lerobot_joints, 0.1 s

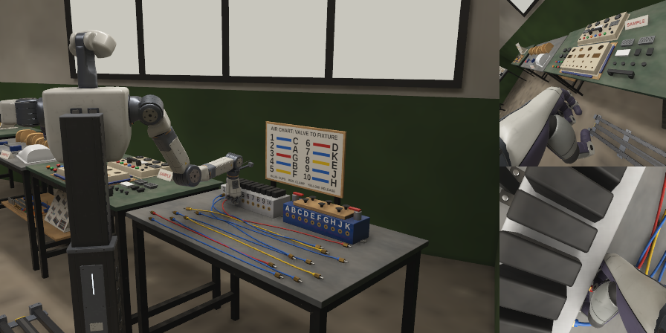R joints 17 21 42 68 12 -91 113, 466 -577 37, 66 27 -70, -65 -27 -71, 0, tips 14 40 104, 18 63 107, 7 45 62, -10 43 55, -22 42 51. L joints 89 68 -94 127 54 -69 66, 502 256 316, 0 0 -100, -100 0 0, 15, tips 17 -25 106, 17 -68 107, 6 -44 74, -10 -40 66, -21 -39 60. Torso joints 884. Base. Camera -1789 -330 728, 96 -15 -22, -15 -99 0
{"right_j1.pos": 16.8, "right_j2.pos": 21.1, "right_j3.pos": 41.8, "right_j4.pos": 68.4, "right_j5.pos": 11.7, "right_j6.pos": -91.4, "right_j7.pos": 112.9, "right_grip.pos": 0, "right_thumb_x.pos": 14.0, "right_thumb_y.pos": 39.6, "right_thumb_z.pos": 104.0, "right_index_x.pos": 17.8, "right_index_y.pos": 62.8, "right_index_z.pos": 107.2, "right_middle_x.pos": 6.7, "right_middle_y.pos": 45.2, "right_middle_z.pos": 62.3, "right_ring_x.pos": -9.8, "right_ring_y.pos": 42.9, "right_ring_z.pos": 55.5, "right_little_x.pos": -21.9, "right_little_y.pos": 41.9, "right_little_z.pos": 50.7, "left_j1.pos": 89.2, "left_j2.pos": 67.9, "left_j3.pos": -93.6, "left_j4.pos": 127.0, "left_j5.pos": 53.6, "left_j6.pos": -69.3, "left_j7.pos": 66.4, "left_grip.pos": 16, "left_thumb_x.pos": 17.0, "left_thumb_y.pos": -25.5, "left_thumb_z.pos": 106.3, "left_index_x.pos": 17.2, "left_index_y.pos": -68.3, "left_index_z.pos": 107.4, "left_middle_x.pos": 6.5, "left_middle_y.pos": -43.5, "left_middle_z.pos": 74.4, "left_ring_x.pos": -10.0, "left_ring_y.pos": -39.8, "left_ring_z.pos": 66.2, "left_little_x.pos": -21.0, "left_little_y.pos": -38.7, "left_little_z.pos": 59.5, "t1.pos": 884.2, "forward.pos": 0.0, "left.pos": 0.0, "turn_left.pos": 0.0}

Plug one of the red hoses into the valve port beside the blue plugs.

{"right_j1.pos": 16.9, "right_j2.pos": 21.4, "right_j3.pos": 44.5, "right_j4.pos": 66.8, "right_j5.pos": 15.7, "right_j6.pos": -89.2, "right_j7.pos": 109.7, "right_grip.pos": 0, "right_thumb_x.pos": 21.8, "right_thumb_y.pos": 61.4, "right_thumb_z.pos": 89.2, "right_index_x.pos": 24.0, "right_index_y.pos": 37.7, "right_index_z.pos": 89.5, "right_middle_x.pos": 6.7, "right_middle_y.pos": 45.2, "right_middle_z.pos": 62.2, "right_ring_x.pos": -9.9, "right_ring_y.pos": 43.2, "right_ring_z.pos": 55.1, "right_little_x.pos": -21.6, "right_little_y.pos": 41.9, "right_little_z.pos": 50.7, "left_j1.pos": 89.1, "left_j2.pos": 67.3, "left_j3.pos": -93.6, "left_j4.pos": 126.4, "left_j5.pos": 53.7, "left_j6.pos": -69.3, "left_j7.pos": 66.4, "left_grip.pos": 17, "left_thumb_x.pos": 16.4, "left_thumb_y.pos": -24.6, "left_thumb_z.pos": 106.3, "left_index_x.pos": 17.0, "left_index_y.pos": -68.7, "left_index_z.pos": 107.0, "left_middle_x.pos": 6.5, "left_middle_y.pos": -43.5, "left_middle_z.pos": 74.6, "left_ring_x.pos": -10.0, "left_ring_y.pos": -39.7, "left_ring_z.pos": 66.2, "left_little_x.pos": -20.6, "left_little_y.pos": -38.8, "left_little_z.pos": 59.6, "t1.pos": 884.2, "forward.pos": 0.1, "left.pos": 0.0, "turn_left.pos": 0.0}
